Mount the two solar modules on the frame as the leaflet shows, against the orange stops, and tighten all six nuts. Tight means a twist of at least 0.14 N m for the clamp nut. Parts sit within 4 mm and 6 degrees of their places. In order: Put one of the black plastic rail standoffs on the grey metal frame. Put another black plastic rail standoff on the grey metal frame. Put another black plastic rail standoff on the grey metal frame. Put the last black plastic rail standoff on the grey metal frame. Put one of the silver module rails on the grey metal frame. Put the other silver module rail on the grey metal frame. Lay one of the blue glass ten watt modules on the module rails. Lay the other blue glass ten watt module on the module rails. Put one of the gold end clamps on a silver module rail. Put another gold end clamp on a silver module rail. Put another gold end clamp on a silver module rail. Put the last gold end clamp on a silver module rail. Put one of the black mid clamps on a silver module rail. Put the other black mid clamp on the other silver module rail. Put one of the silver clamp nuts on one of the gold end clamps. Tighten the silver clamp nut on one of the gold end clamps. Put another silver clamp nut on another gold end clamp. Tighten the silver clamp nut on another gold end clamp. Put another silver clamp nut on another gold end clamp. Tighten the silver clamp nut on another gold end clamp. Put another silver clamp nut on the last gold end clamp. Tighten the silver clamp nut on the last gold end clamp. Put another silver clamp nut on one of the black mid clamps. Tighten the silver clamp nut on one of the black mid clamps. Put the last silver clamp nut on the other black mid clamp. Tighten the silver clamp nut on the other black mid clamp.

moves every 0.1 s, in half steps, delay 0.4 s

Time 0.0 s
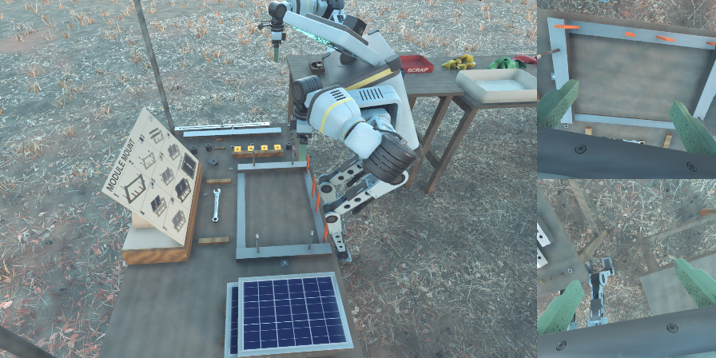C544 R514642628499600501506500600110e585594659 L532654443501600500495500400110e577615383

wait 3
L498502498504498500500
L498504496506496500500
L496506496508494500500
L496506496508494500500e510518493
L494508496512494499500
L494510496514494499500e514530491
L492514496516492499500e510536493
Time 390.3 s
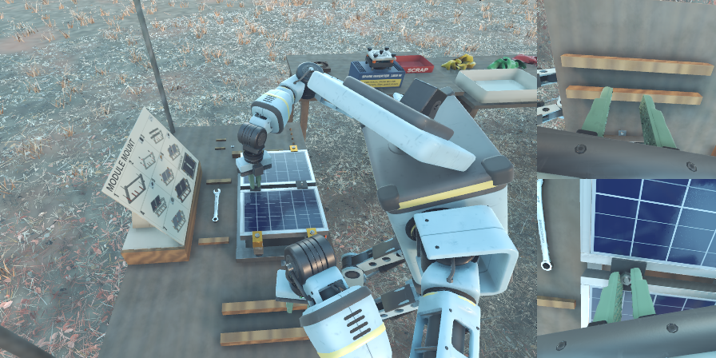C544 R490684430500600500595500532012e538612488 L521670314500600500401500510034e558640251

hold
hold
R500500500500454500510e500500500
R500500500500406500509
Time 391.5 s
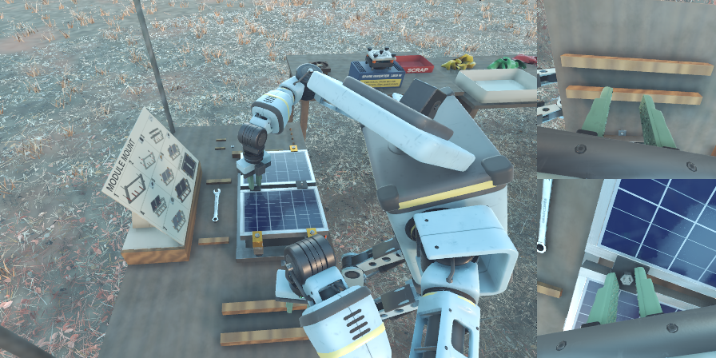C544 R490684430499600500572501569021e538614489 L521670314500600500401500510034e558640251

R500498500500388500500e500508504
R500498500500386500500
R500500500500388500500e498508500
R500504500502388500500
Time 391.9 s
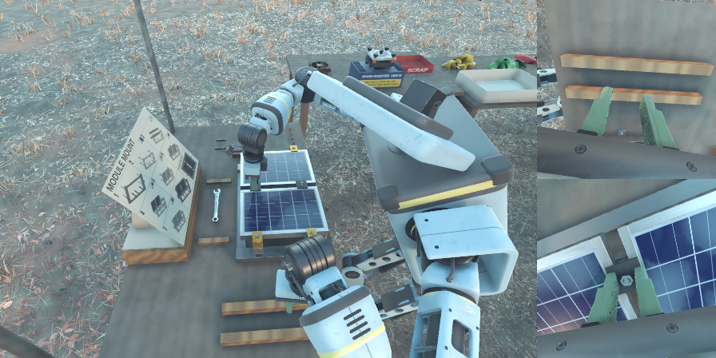C544 R490684430500600500497500600021e537617490 L521670314500600500401500510034e558640251

R500500500500386500500
R500500500500386500500e500508504
R500500502500388500500
R500498500500388500500e500506502
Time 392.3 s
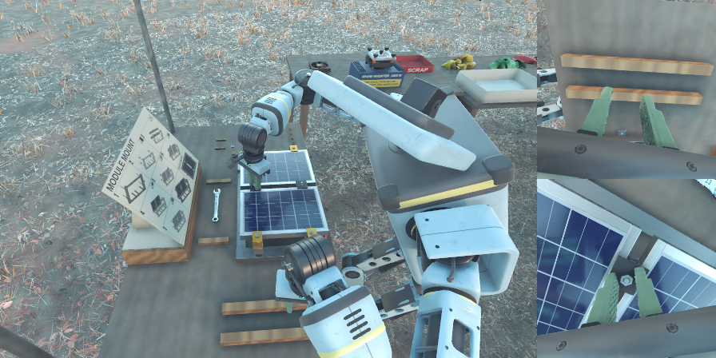C544 R490684430499600500424500565021e537619490 L521670314500600500401500510034e559640251

R500498500500388500500
R500500500500386500500e498504498
R500502500500388500500
R500500498500388500500
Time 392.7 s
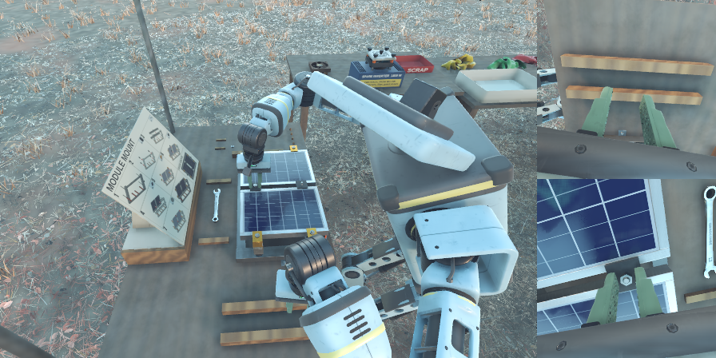C544 R490684430499600500401499487021e537621491 L521670314500600500401500510034e558640251

R500500500500386500500e500506502
R500500500500386500500
R500498500500388500500
R500500500500404500486e500502500
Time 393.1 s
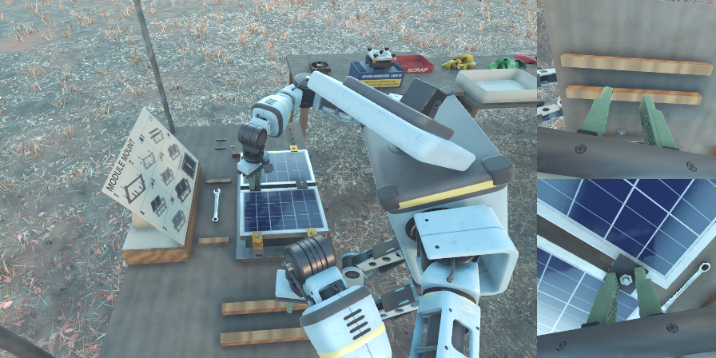C544 R490683430499600500443499418021e537623491 L521670314500600500401500510034e558640251

R500500500500478500500
R500500500500562500500
R500500500500604500500
R500500500500614500500e500490498
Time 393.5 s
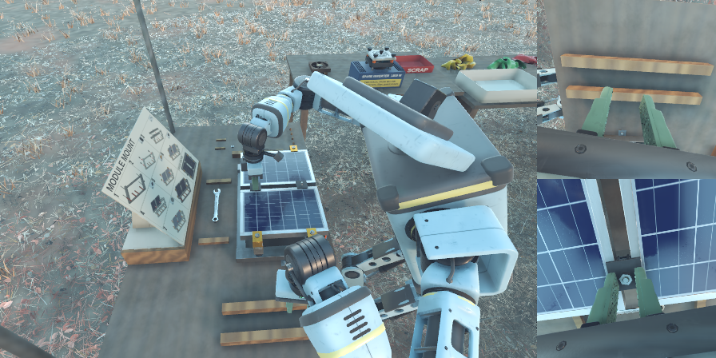C544 R490683430499600500521500402020e537625491 L521670314500600500401500510034e558641251

R500500498500614500500
R500500498500612500500
R500500498500614500500e500492498
R500500498500614500500
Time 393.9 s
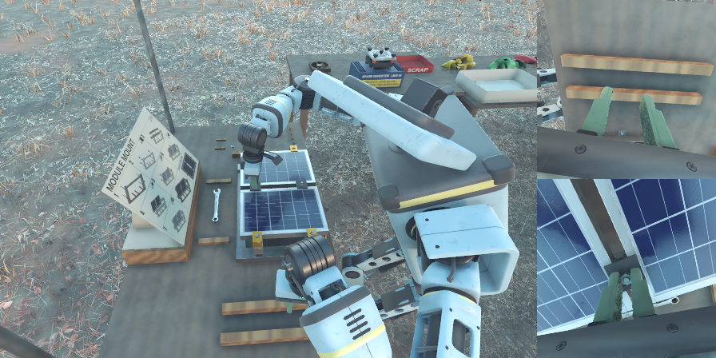C544 R490683430499600500478500402012e537625491 L521670314500600500401500510034e559640251

R500500498500612500500e502488500
R500500498500612500500
R500500498500614502500
R500500498500612502500e500490498
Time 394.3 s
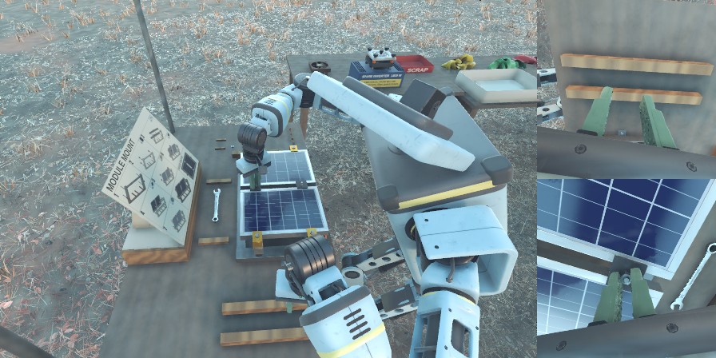C544 R490683430499600500413500451012e537623491 L521670314500600500401500510034e558641251

R500500498500612500500
R500500498500614500500e502486496
R500500498500614500500
R498500500500612500500e502484496
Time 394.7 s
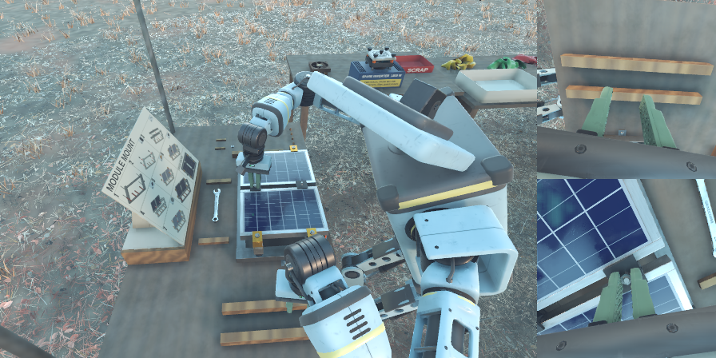C544 R490683430499600500405499532012e537621491 L521670314500600500401500510034e558641251

R498500500500612500500
R498500500500614502500
R498500500500614502500e500488494
R498500500500612500500
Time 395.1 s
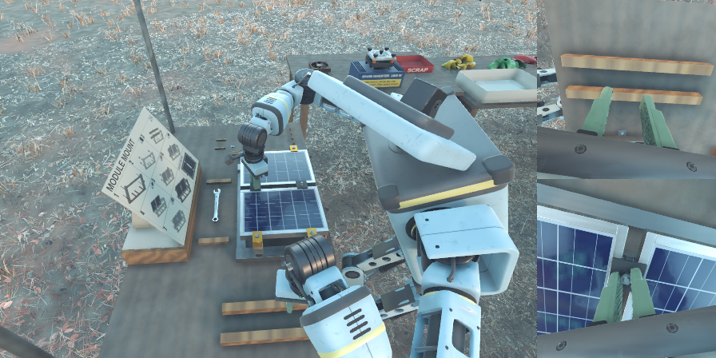C544 R490683430500600500460500592012e537619490 L521670314500600500401500510034e559640251

R498500500500614500500e502486496
R498500500500612502500
R498500500500612502500e502482494
R498500500500614500500
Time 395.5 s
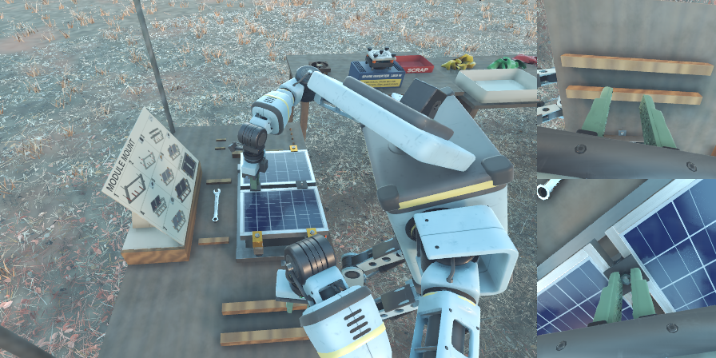C544 R490684430499600500541500591012e537616490 L521670314500600500401500510034e558640251

R498500500500614500500
R498500500502604500500e502484492
R500500500502568500500
hold
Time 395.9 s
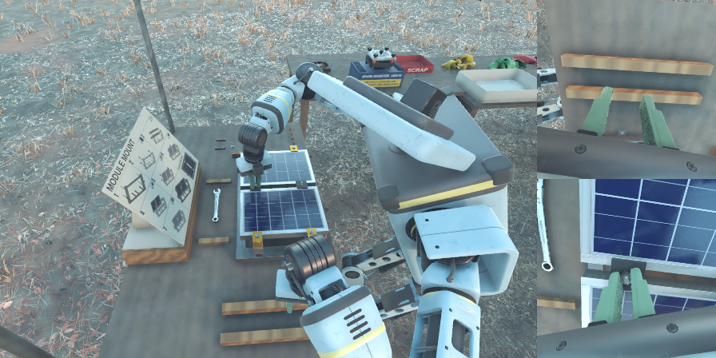C544 R490684430499600500595501531012e538613489 L521670314500600500401500510034e558640251

R500500500500504500500
hold
R500500500500492500510
R500500500500454500509
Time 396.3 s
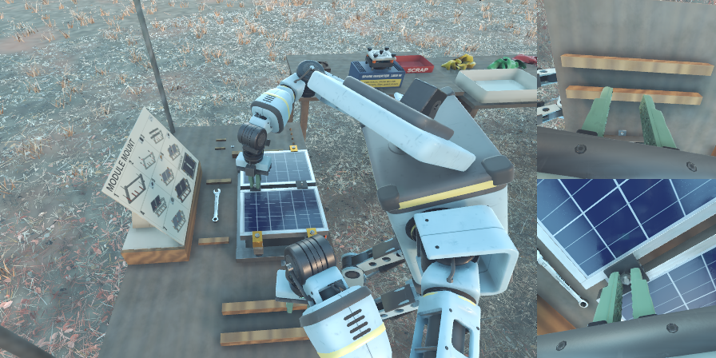C544 R490684430500600500596500471012e538610487 L521670314500600500401500510034e558640251

R500500500500412500500e498508502
R500500500500392500500
R500500500500388500500
R500502502500388500500e498516506
